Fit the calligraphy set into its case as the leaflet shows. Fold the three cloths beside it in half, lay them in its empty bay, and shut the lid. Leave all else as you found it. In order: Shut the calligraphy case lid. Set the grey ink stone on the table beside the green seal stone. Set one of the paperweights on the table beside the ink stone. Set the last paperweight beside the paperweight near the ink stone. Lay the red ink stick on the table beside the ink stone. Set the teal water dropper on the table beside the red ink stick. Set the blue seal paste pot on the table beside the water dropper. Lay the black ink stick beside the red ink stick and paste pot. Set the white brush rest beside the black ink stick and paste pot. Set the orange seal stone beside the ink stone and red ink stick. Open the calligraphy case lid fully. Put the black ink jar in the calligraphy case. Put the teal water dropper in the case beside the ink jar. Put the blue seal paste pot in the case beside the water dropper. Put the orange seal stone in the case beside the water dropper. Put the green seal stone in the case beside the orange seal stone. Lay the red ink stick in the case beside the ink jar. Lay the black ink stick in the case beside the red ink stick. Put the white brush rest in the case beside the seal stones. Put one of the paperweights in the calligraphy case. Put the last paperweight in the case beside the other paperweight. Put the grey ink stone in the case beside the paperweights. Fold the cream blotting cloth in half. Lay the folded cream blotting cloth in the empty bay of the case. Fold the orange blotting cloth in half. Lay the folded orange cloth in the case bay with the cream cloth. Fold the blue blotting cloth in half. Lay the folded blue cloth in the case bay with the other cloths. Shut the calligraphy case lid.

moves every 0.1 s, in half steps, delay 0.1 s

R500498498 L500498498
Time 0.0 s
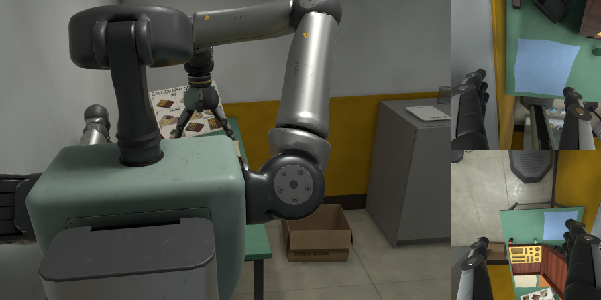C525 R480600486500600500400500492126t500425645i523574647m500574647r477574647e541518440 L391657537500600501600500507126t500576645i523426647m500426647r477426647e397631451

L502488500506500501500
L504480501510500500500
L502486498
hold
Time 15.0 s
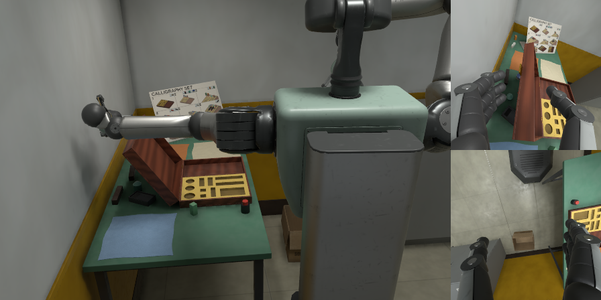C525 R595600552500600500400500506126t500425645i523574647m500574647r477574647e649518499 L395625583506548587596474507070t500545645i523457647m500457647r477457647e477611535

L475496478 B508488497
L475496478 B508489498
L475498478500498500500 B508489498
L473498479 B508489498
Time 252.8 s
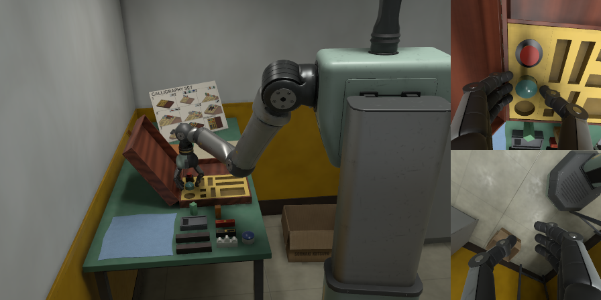C525 R667680571500600500426500433030t500475645i523523647m500523646r477523646e717575528 L454698595500600500600500504045t500533645i523470647m500470647r477470647e506641525

R500482498e498484502 L500482498e499480506
R500470498e498472502 L500468498e499466506
R500468498e497470504 L500466498e501464506
R501480496e497480504 L501480496e501476504
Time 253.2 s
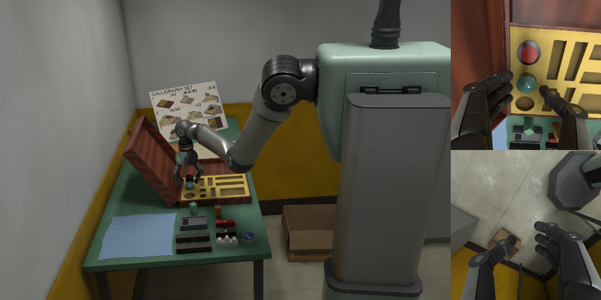C525 R667675571500600500426500433030t500475645i523523647m500523646r477523646e717571528 L453693595500600500600500504045t500532645i523470647m500470647r477470647e506638525

Le499490504
L502498498
hold
hold
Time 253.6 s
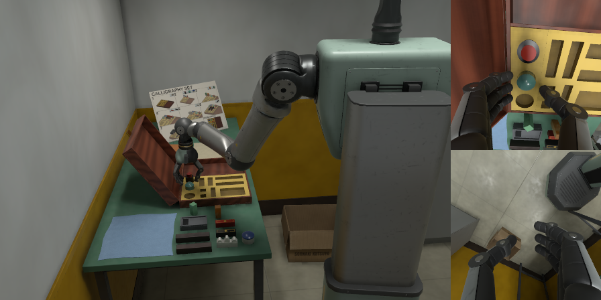C525 R667674571500600500426500433030t500475645i523523647m500523646r477523646e717569528 L454692595500600500600500504045t500532645i523470647m500470647r477470647e506635526

hold
L500488498t500503500i500496500m500497500r500496500
L500478498t500504500m500496500
L505476495500502500500i500496500r500496500
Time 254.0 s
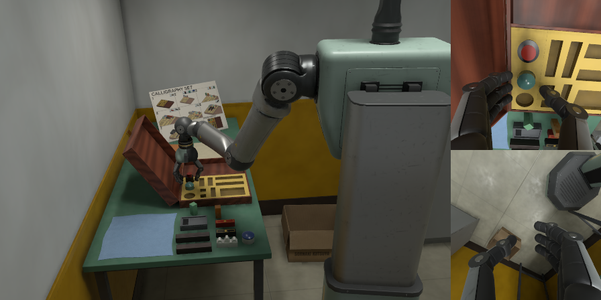C525 R667674570500600500426500433030t500475645i523523647m500523646r477523646e717569528 L454691595500600500600500504047t500533645i523468647m500469647r477468647e506635525

L512478490500506500500
L523482483500516500500
L534488477500524500500
L546494469500530498500
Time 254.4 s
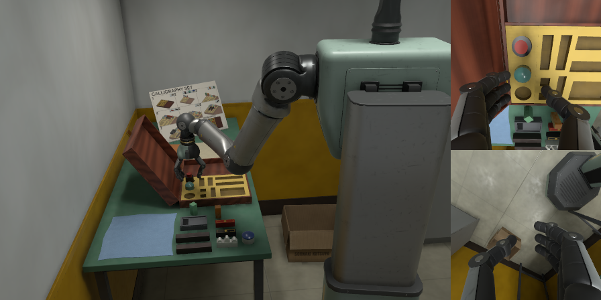C525 R667674571500600500426500433030t500475645i523523647m500523646r477523646e717569528 L457687593500600500600500496052t500536645i523466647m500466647r477466647e505636521

L550496466500534498500
L550498464500536500500
L552498464498536500500
L552498464498536500500
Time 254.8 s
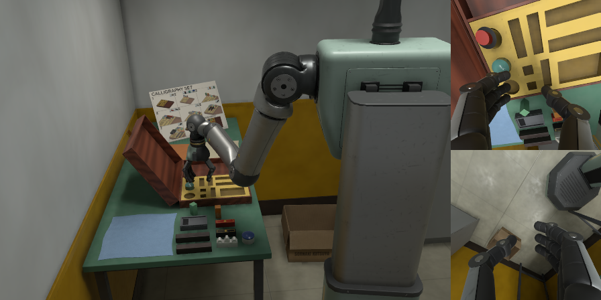C525 R667674570500600500426500433030t500475645i523523647m500523646r477523646e717569528 L468686586499600500596501470052t500536645i523466647m500466647r477466647e508642511

L552500464500536498500
L550500466500534498500
L550498466500534500500
L550498464500536500500
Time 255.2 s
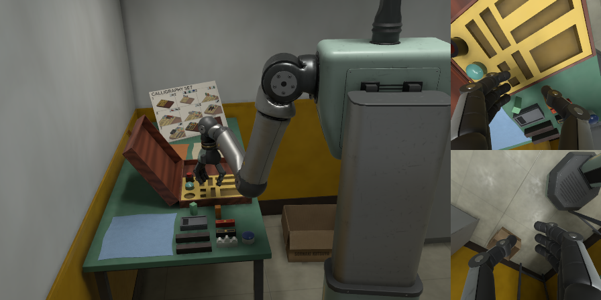C525 R667674570500600500426500433030t500475645i523523647m500523646r477523646e716569528 L479686578500600500584500446052t500536645i523466647m500466647r477466647e513645500

L550500464498536498500
L552500464498536498500
L550498464500536500500
L550500464500536500500
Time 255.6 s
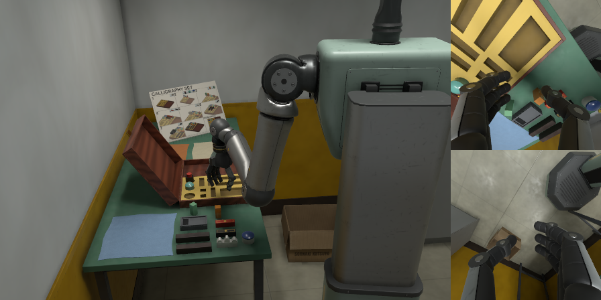C525 R667674570500600500426500433030t500475645i523523647m500523646r477523646e716569528 L491686571500600500566500425052t500536645i523466647m500466647r477466647e517647490

L546502465500534498500
L544506465500534498500
L543508462500536500500
L545510463500536500500
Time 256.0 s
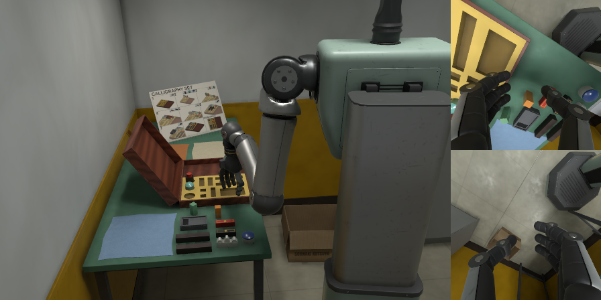C525 R667674570500600500426500433030t500475645i523523647m500523646r477523646e716569528 L501687563500600500543500410052t500536645i523466647m500466647r477466647e522647480

L543508462500536498500
L543510462498536498500
L540510464500534500500
L540510464500536500500
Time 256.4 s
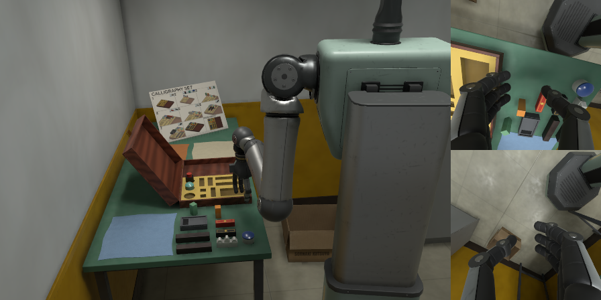C525 R667674570500600500426500433030t500475645i523523647m500523646r477523646e716569528 L512690555500600500514500401052t500536645i523466647m500466647r477466647e528646467

L541508462500536500500
L543508462500534498500
L545510461500534498500
L552510456500532500500
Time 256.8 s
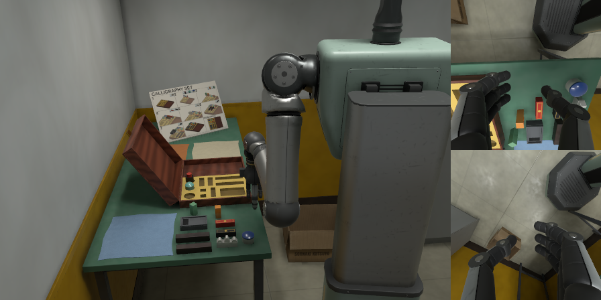C525 R667674570500600500426500433030t500475645i523523647m500523646r477523646e716569528 L520692548500600500490500400052t500536645i523466647m500466647r477466647e530644460

L556510452500526500500
L547508459500518498500
L533504473500510498500
L516502486
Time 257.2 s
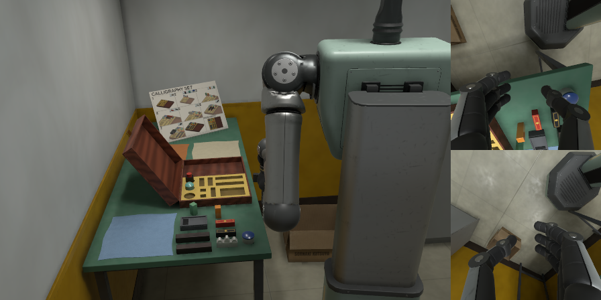C525 R667674570500600500426500433030t500475645i523523647m500523646r477523646e716569529 L531694539500600500473500404052t500536645i523466647m500466647r477466647e528639449

hold
hold
hold
hold
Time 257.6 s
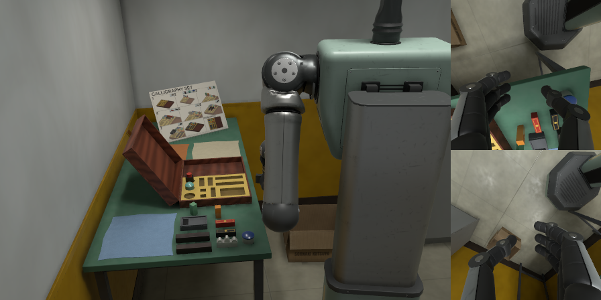C525 R667674571500600500426500433030t500475645i523523647m500523646r477523646e716569529 L532694538500600500472500404052t500536645i523466647m500466647r477466647e527639448

hold
hold
L496500499
hold
hold
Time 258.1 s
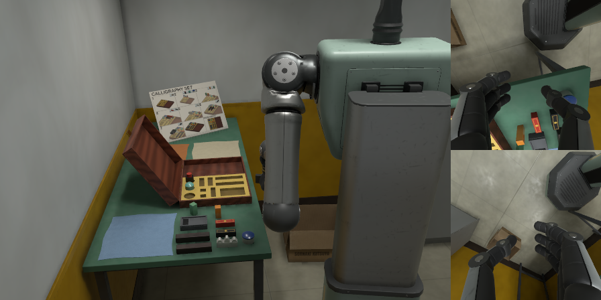C525 R667674570500600500426500433030t500475645i523523647m500523646r477523646e716569529 L532694538500600500472500404052t500536645i523466647m500466647r477466647e528639448

hold
B500500504
B500500517
B500500534
B500500549
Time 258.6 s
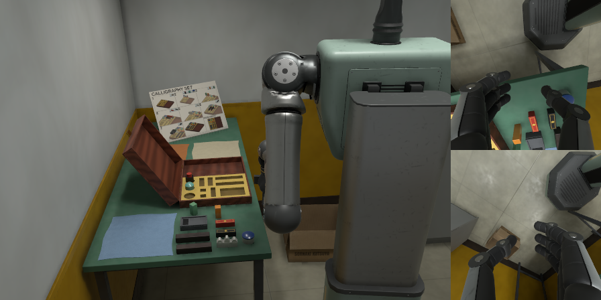C525 R664674573499600500428500430030t500475645i523523647m500523646r477523646e715569531 L530694536500600500475500403052t500536645i523466647m500466647r477466647e528639447

B500500560
B500500564
B500500564
B500500557
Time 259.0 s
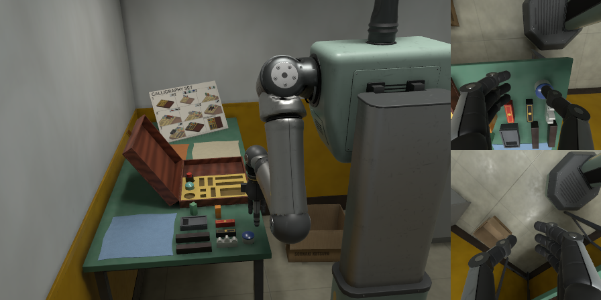C525 R639674586500600500444500417030t500475645i523523647m500523646r477523646e697569557 L516694523500600500496500400052t500536645i523466647m500466647r477466647e533639434

B500500545
B500500529
B500500512
hold
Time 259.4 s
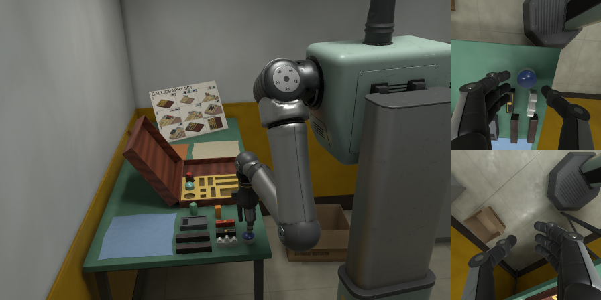C525 R627674590500600500452500412030t500475645i523523647m500523646r477523646e688569566 L510694515500600500505500400052t500536645i523466647m500466647r477466647e536639429

hold
B500500500
hold
hold
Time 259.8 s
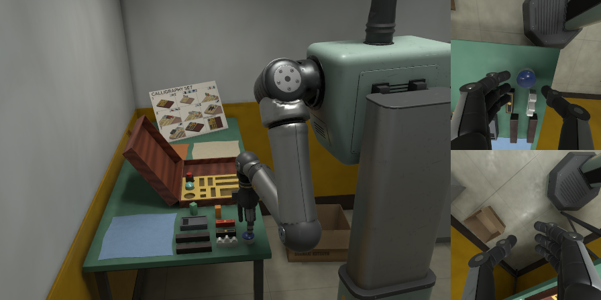C525 R627674590500600500452500412030t500475645i523523647m500523646r477523646e688569567 L510694515500600500505500400052t500536645i523466647m500466647r477466647e536639428

hold
hold
L500508498
L498520498
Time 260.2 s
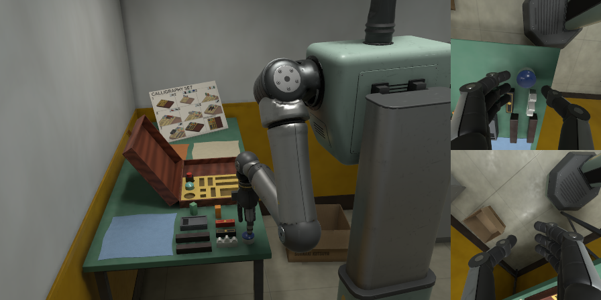C525 R627674590500600500452500412030t500475645i523523647m500523646r477523646e688569567 L510694515500600500505500400052t500536645i523466647m500466647r477466647e536639428

L498532498
L498538498
L498534498500502500500
L498524498
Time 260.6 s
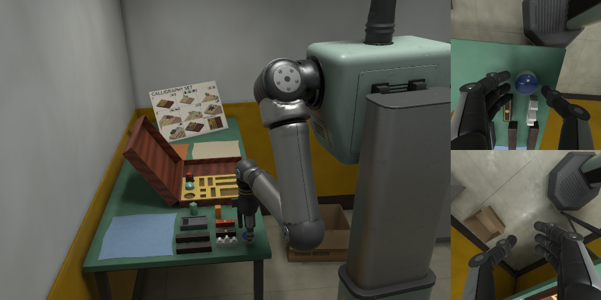C525 R627674590500600500452500412030t500475645i523523647m500523646r477523646e688569567 L510702515500600500505500400052t500536645i523466647m500466647r477466647e539639430

L500516498
L500510498
L498504498
L498502498
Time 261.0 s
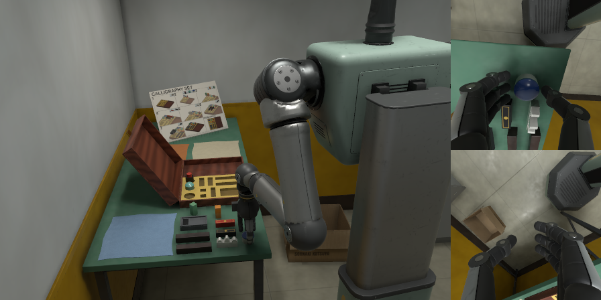C525 R627674590500600500452500412030t500475645i523523647m500523646r477523646e688569567 L510705515500600500505500400052t500536645i523466647m500466647r477466647e540639430

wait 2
Lt500498500i500502500m500502500r500502500
Lt500495500i500505500m500505500r500505500
Lm500505500
Lt500495500i500505500m500506500r500505500
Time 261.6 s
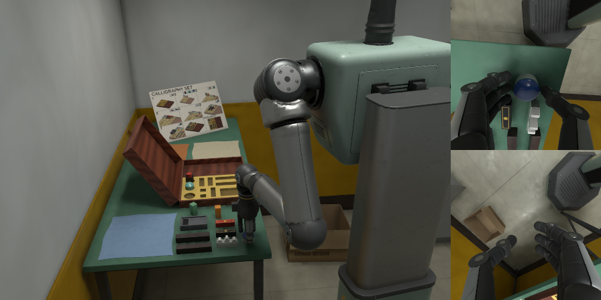C525 R627674590500600500452500412030t500475645i523523647m500523646r477523646e688569567 L510705515500600500505500400047t500534645i523468647m500469647r477468647e540639430

Lt500495500i500505500m500506500r500505500
Lt500494500i500505500m500506500r500505500
Lt500500499i500505500m500501500r500505500
Li500505500r500505500
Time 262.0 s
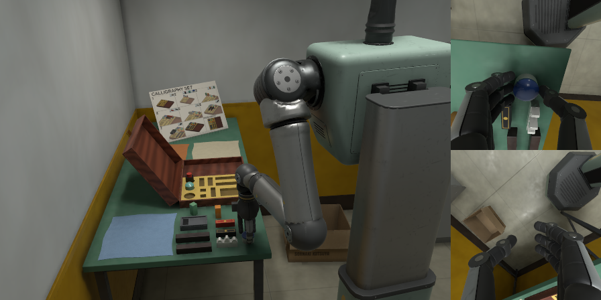C525 R627674590500600500452500412030t500475645i523523647m500523646r477523646e688569567 L510705515500600500505500400041t500531645i523475647m500472647r477475647e540639430

Li500505500r500505500
Li500505500r500505500
Li500505500r500505500
Lt500500501i500505500r500505500
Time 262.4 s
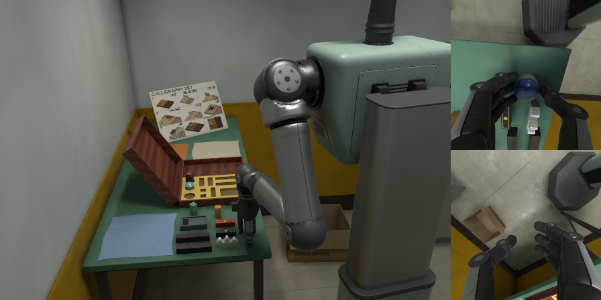C525 R627674590500600500452500412030t500475645i523523647m500523646r477523646e688569567 L510705515500600500505500400042t500532645i523480647m500472647r477480647e540639430

Li500505500r500505500
Li500505500r500505500
Li500505500r500505500
Li500506500r500500499
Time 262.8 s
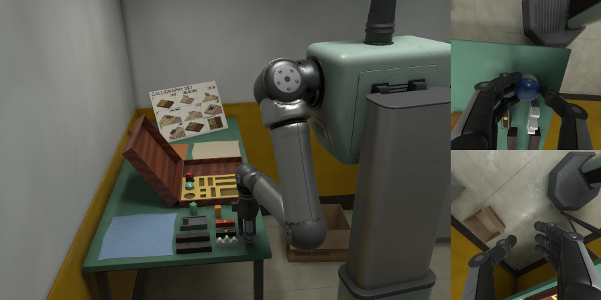C525 R627674590500600500452500412030t500475645i523523647m500523646r477523646e688569567 L510705515500600500505500400043t500533646i523486647m500472647r477485647e540639430

Lt500498499i500501499m500502499r500501499
Lt500493498i500502499m500504499r500504499
Lt500489497i500503498m500506498r500506498
Li500504498m500505499r500506498
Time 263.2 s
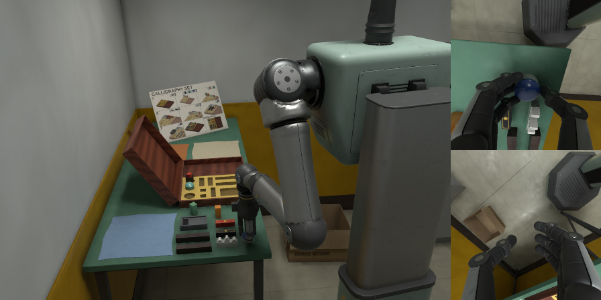C525 R627674590500600500452500412030t500475645i523523647m500523646r477523646e688569567 L510705515500600500505500400040t500532645i523487647m500474646r477485647e540639430

hold
hold
L498488498
L498478498m500505499
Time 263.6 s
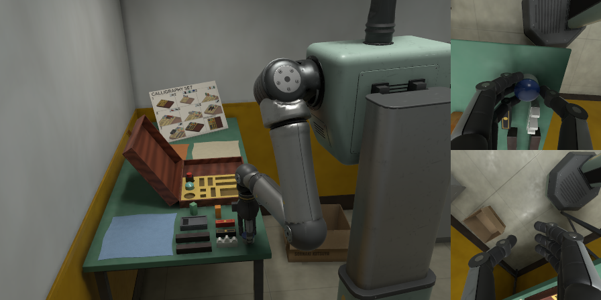C525 R627674590500600500452500412030t500475645i523523647m500523646r477523646e688569567 L510704515500600500505500400040t500531645i523487646m500474646r477485647e540639430

L500468498
L500458498
L497448506500496500500t500489498i500504499m500506499r500506498
L493446517500492500500t500488498i500505499r500507498
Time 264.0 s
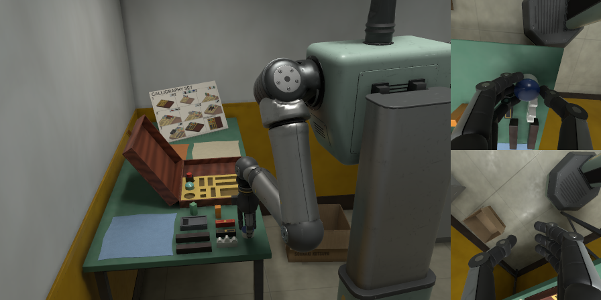C525 R627674590500600500452500412030t500475645i523523647m500523646r477523646e688569567 L510697515500600500505500400040t500531645i523487646m500474646r477485647e538639429

L485462542500482500500t500487497i500506498m500507498
L480482564500470500500r500508497
L476490575500464500500
L476492575500464500500
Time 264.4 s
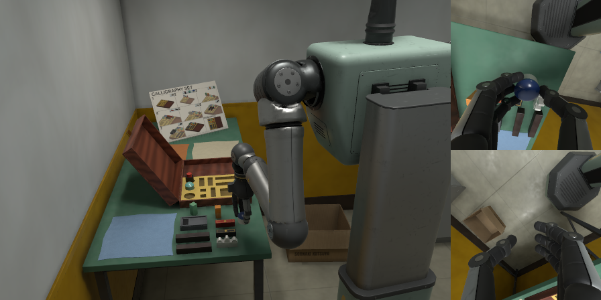C525 R627674590500600500452500412030t500475645i523523647m500523646r477523646e688569567 L507690526500600500522500402039t500531645i523487646m500474646r477486647e530643437

L476492575500466500500
L476492575502464500500
L474492575502464500500
L470494570500464500500
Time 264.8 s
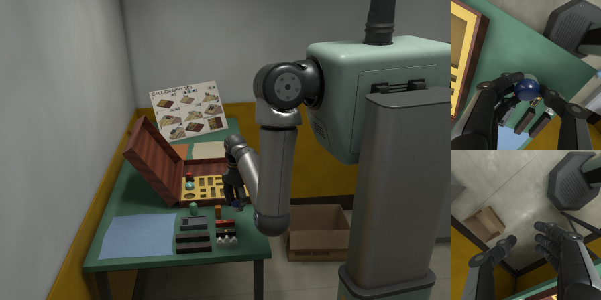C525 R627674590500600500452500412030t500475645i523523647m500523646r477523646e688569567 L501689543500600500548500412039t500531645i523487646m500474646r477486646e523647455

L462496561500464500500
L455498551502464500500
L450498549502464500500
L450498547500466500500
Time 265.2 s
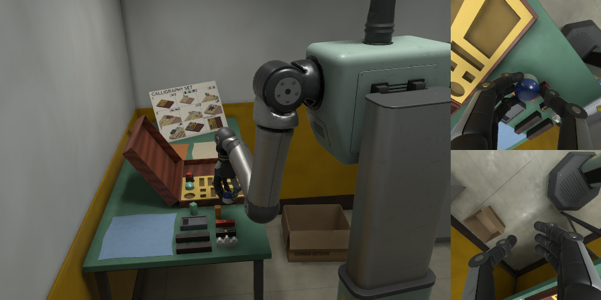C525 R627674590500600500452500412030t500475645i523523647m500523646r477523646e688569567 L491688558500600500573500431039t500531645i523487646m500474646r477486646e517648474

L450496547500466502500
L450496547502464502500
L450498547502464500500
L448498546502464500500
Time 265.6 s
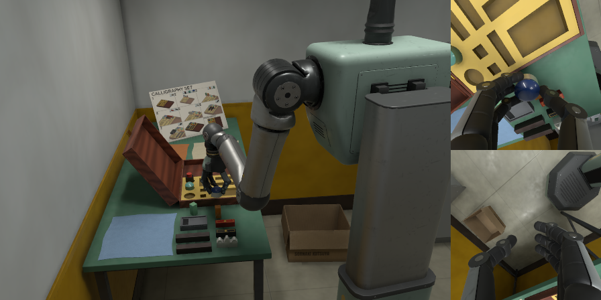C525 R627674590500600500452500412030t500475645i523523647m500523646r477523646e688569567 L481688567500600500587500450039t500531645i523487646m500474646r477486646e513646483

L443498539500464502500
L438500532500464502500
L431500527502464500500
L430502521502466500500
